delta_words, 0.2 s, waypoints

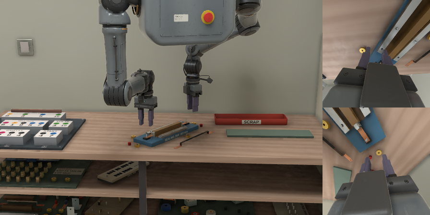R 149 622 2233, 0 100 0, -47 0 88, 36. L -74 642 2062, 0 100 0, 93 0 -38, 36. Base. Camera 713, 0 27 96, 100 1 0

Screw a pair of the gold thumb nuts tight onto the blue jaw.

R right 6 down 26 away 10 ccw 12 L left 42 down 9 near 10 ccw 9 B500500500
